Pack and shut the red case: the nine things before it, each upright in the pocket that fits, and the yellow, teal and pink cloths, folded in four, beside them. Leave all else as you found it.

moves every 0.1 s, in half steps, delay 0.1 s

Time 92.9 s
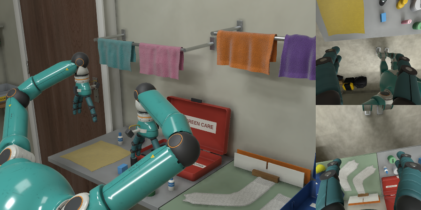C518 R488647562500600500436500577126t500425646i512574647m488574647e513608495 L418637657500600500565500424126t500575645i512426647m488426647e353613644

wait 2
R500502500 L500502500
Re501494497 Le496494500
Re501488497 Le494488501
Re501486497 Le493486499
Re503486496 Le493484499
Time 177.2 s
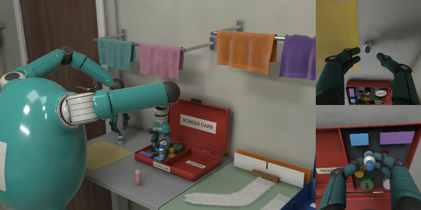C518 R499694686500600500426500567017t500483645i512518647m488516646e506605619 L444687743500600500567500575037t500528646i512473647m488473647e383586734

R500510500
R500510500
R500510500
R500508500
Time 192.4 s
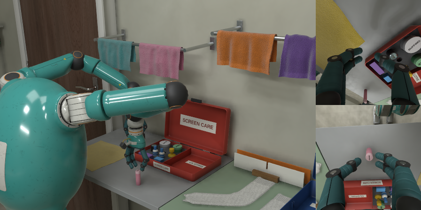C518 R473687632500600500426500567032t500475645i512524647m488524647e511594577 L464684712500600500600500505028t500523646i512478647m488478647e401591721

Rt500501500i500499500m500499500 L459500530500536500500i500499500m500499500
R500504500 L456500529501538502500
R501510502 L457500531501538502500e465488524
R501516502t500504499i500496499m500497499 L457500531500536500500
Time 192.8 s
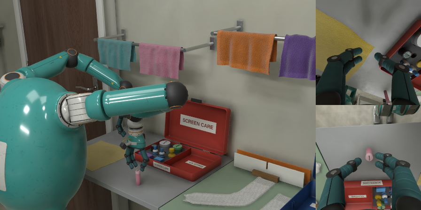C518 R473687632500600500426500567031t500475645i512523647m488524647e511595577 L456683717500600500598500480028t500523646i512478647m488478647e392589728

R501518502t500500501i500499500m500499500 L459500530500536500500t500501500
R501520502t500503499i500497499m500498499 L459504530500538500500
R501522502t500501500i500499500m500499500 L456508529500536500500
R500522500t500503499i500498500m500498500 L451522532501534502500
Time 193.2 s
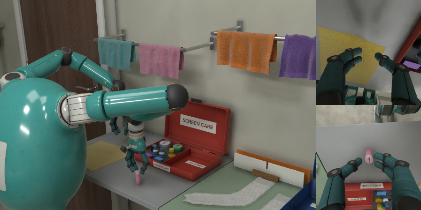C518 R473692632500600500426500567027t500477645i512521646m488522646e512597579 L446684724500600500587500450029t500524646i512478647m488477647e384587734

R500520500t500501501i500500501m500499501 L449534532501530502500
R500516500t500502500i500498500m500499500 L459534525500522500500
R501510502t500499500i500501500 L475522517500512500500
R500506500t500499500 L488512506500506500500
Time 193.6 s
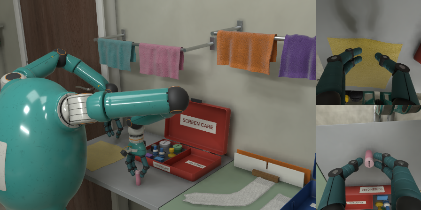C518 R473696632500600500426500567024t500479645i512520647m488520646e512600580 L436690730500600500575500434029t500524646i512478647m488477647e375590738

Ri500501500
R500500500 L500500500
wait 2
Rt500504500i500495500m500496500
hold
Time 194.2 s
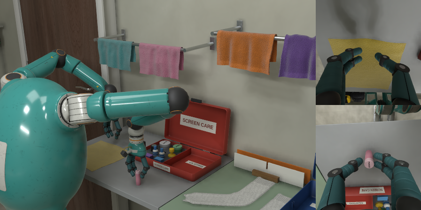C518 R473696632500600500426500567025t500478645i512521647m488520646e512600581 L435691731500600500574500433029t500524646i512478647m488477647e374591739

Rt500504500i500495500
Rt500504500i500495500m500496500
Rt500504500i500495500
Rt500499500i500499500m500496501
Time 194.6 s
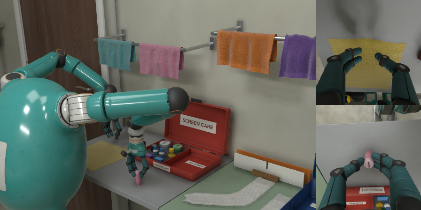C518 R473696632500600500426500567015t500483645i512515647m488515646e512600581 L435691731500600500574500433029t500524646i512478647m488477647e374591739

Rt500499500m500496501
Rm500496500
Rm500494500
Rt500502499i500498499m500498499
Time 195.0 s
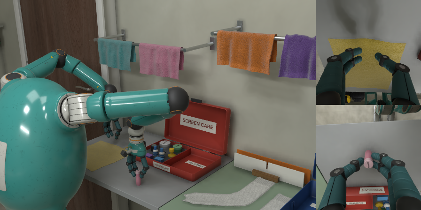C518 R473696632500600500426500567014t500482646i512515647m488512647e512600581 L435691731500600500574500433029t500524646i512478647m488477647e374591739

Rt500505498i500496498m500497498
hold
Rt500505498i500496499
Rt500505498m500497499
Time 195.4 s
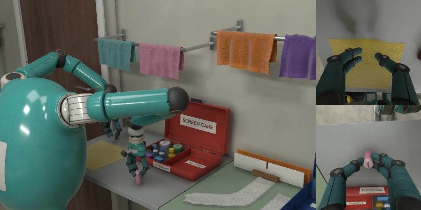C518 R473696632500600500426500567012t500483645i512514646m488510646e512600580 L435691731500600500574500433029t500524646i512478647m488477647e374591739

hold
Rt500505499
hold
hold
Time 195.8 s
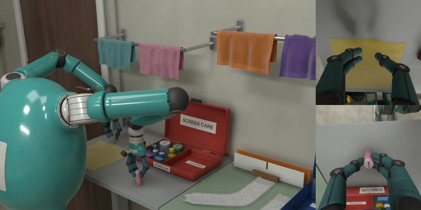C518 R473696632500600500426500567012t500483645i512514647m488511646e512600580 L435691731500600500574500433029t500524646i512478647m488477647e374591739

R500488500
R500472500
R501448502
R503432505
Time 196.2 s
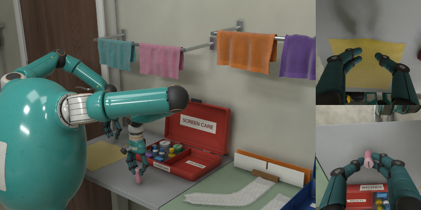C518 R473692632500600500426500567012t500484645i512514647m488511646e512599579 L435691731500600500574500433029t500524646i512478647m488477647e374591739

R506428517
R512438532
R521464554498500501500e498478537
R528488573e503492559
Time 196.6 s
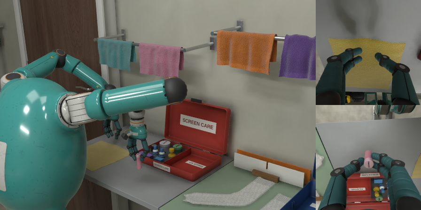C518 R475679636500600500426500567012t500484645i512514647m488511646e510591577 L435691730500600500574500433029t500524646i512478647m488477647e374591739

R532498580
R530502581
R533500582
R532500580
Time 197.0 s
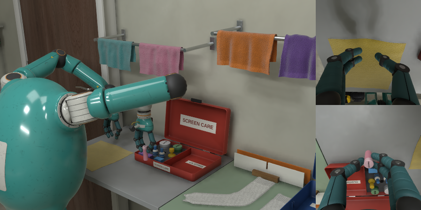C518 R482677655499600499426500567012t500484645i512514647m488511646e511591591 L435691731500600500574500433029t500524646i512478647m488477647e374591739

R530500581
R530500581e490508564
R532500580e487508563
R532500580e486512561
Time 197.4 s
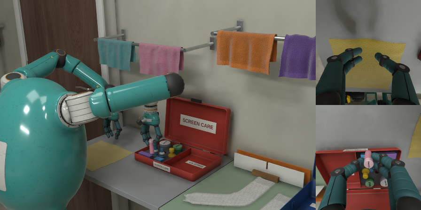C518 R489677673499600499426500567012t500484645i512514647m488511646e510593604 L435691731500600500574500433029t500524646i512478647m488477647e374591739

R532502580e484516562
R534502579e480518562
R535500579e475520562
R534508572i500495498e474524560
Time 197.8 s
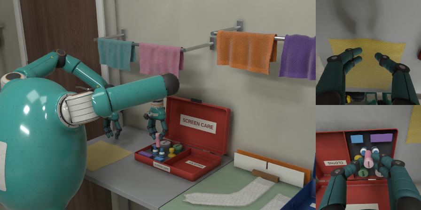C518 R496678690499600499426500567012t500484645i512514647m488511646e506597618 L435691731500600500574500433029t500524646i512478647m488477647e374591739

R525536550e481534546
R515558526t500505498i500494498e488538529
R507552510i500495498
R501536502
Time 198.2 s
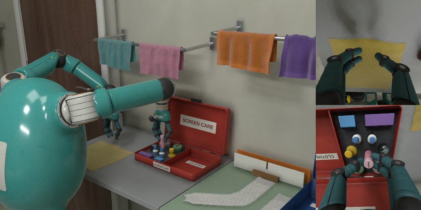C518 R501686700499600499426500567012t500484645i512514646m488511646e501603629 L435691731500600500574500433029t500524646i512478647m488477647e374591739

R500516500
R500506500
hold
hold
hold
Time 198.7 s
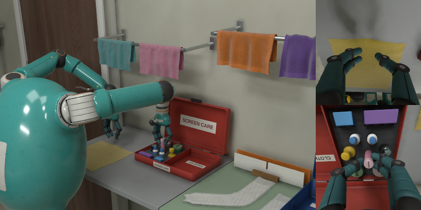C518 R501689700500600500426500567011t500484645i512514646m488511646e501606629 L435691731500600500574500433029t500524646i512478647m488477647e374591739

R502500499
R503500501
R503504501
R503508501
R503510501
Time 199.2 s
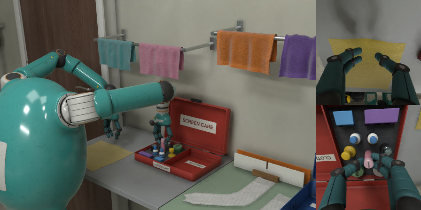C518 R501690700500600500426500567011t500484645i512514646m488511646e501607629 L435691731500600500574500433029t500524646i512478647m488477647e374591739

R500510500
R500510500
R499510498
R500510500
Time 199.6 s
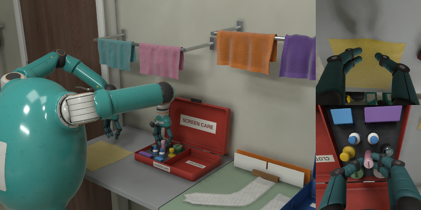C518 R501692700500600500426500567011t500484645i512514646m488511646e500608630 L435691731500600500574500433029t500524646i512478647m488477647e374591739

R500510500
R500510500
R500508500
R500508500
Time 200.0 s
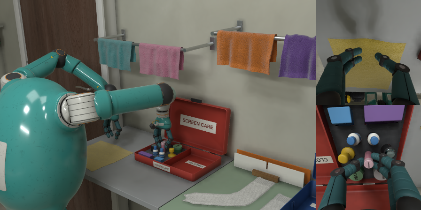C518 R501694700500600500426500567011t500484645i512514646m488511646e500609630 L435691731500600500574500433029t500524646i512478647m488477647e374591739

R500510500
R500508500
hold
R500500500
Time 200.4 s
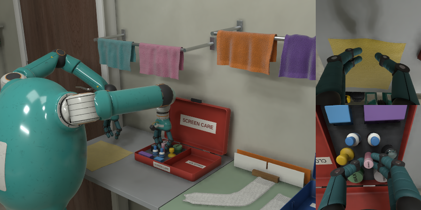C518 R501696700500600500426500567011t500484645i512514646m488511646e500610630 L435691731500600500574500433029t500524646i512478647m488477647e374591739

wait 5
Rt500503499i500497499m500499500
Rt500500499i500499500m500499500
Rt500498500i500502500m500502500
Rt500497500i500503500m500503500
Rt500497500i500504500m500504500
hold
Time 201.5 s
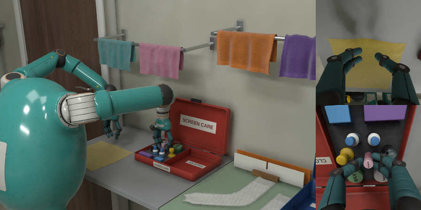C518 R501696700500600500426500567016t500481645i512516646m488513646e500610630 L435691731500600500574500433029t500524646i512478647m488477647e374591739

Rt500499500m500506500
Ri500502500
hold
hold
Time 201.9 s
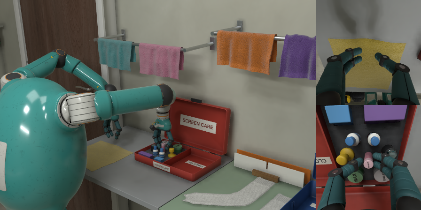C518 R501696700500600500426500567022t500479645i512519646m488518647e500610630 L435691731500600500574500433029t500524646i512478647m488477647e374591739

hold
R500488500
R498470501t500499500i500501500m500502500
R493448499
R481436494i500502500
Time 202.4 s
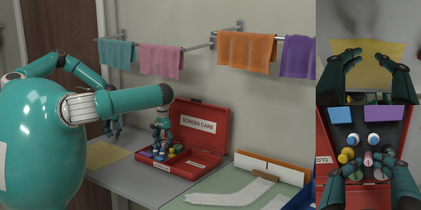C518 R501694700500600500426500567023t500479645i512519646m488519647e501609630 L435691731500600500574500433029t500524646i512478647m488477647e374591739

R453452488t500499500i500501500
R427480481i500501500m500501500
R412496477i500501500e501478497
R410498478t500499500m500501500
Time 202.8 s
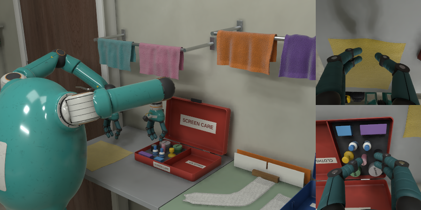C518 R492683697500600500426500567026t500478645i512521646m488521647e502602627 L435691731500600500574500433029t500524646i512478647m488477647e374591739

R410498478i500501500
R412500477t500498500i500501500m500501500
R412500477
R411500480e484490522
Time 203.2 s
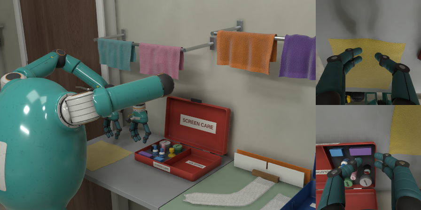C518 R472683692500600500426500567028t500477645i512522647m488522647e501599628 L435691731500600500574500433029t500524646i512478647m488477647e374591739

R410502485500500500500
R410506490
R411512496
R411512502
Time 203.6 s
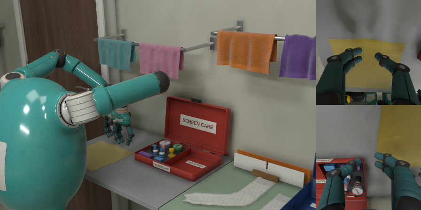C518 R455683689501600500426500567029t500476645i512522647m488522647e496598635 L435691731500600500574500433029t500524646i512478647m488477647e374591739

R410514503
R410514503e452508551
R410512503
R410512503
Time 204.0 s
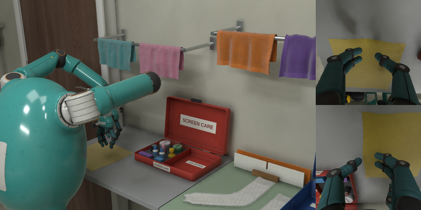C518 R433686689500600500426500567029t500476645i512522647m488522647e487601646 L435691731500600500574500433029t500524646i512478647m488477647e374591739

R410514503
R412514504
R414512503
R420510502
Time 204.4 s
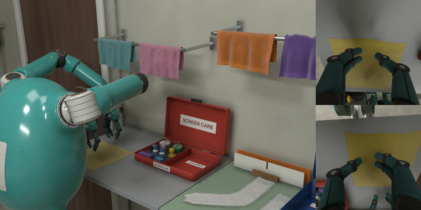C518 R413689690500600500426500567029t500476645i512522647m488522647e474604656 L435691731500600500574500433029t500524646i512478647m488477647e374591739

R441508503
R462506504
R482504500
Re495494503
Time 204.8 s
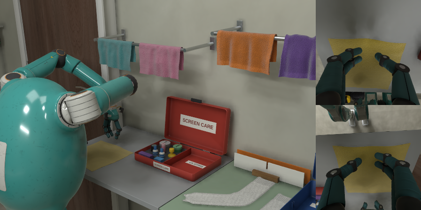C518 R400691691500600500426500567029t500476645i512522647m488522647e463607662 L435691731500600500574500433029t500524646i512478647m488477647e374591739

hold
hold
R501508502i500501500m500501500 L501508502i500499500m500499500
R500518504t500498500i500502500m500502500 L501518502t500502500i500498500m500498500
